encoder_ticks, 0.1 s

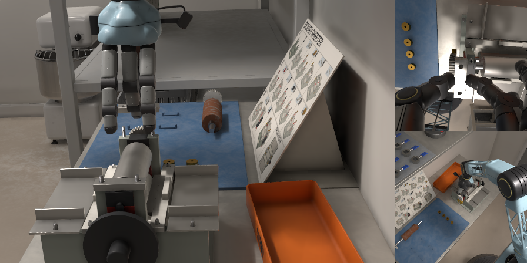R joints 6 30 -12 107 9 44 61, 670 -170 215, 1 1 -100, 9 -100 -1, 14, tips 0 -21 175, 30 95 176, 0 16 178, -30 96 176. Torso joints 540. Camera 892 -1083 503, -12 93 -35, 99 12 -4
2121,2386,1913,3264,2152,2550,2747,14,0,-21,175,30,95,176,0,16,178,-30,96,176,540

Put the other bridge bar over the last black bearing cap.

2125,2388,1913,3262,2152,2549,2743,0,0,-7,170,30,95,176,0,-5,168,-30,95,176,540
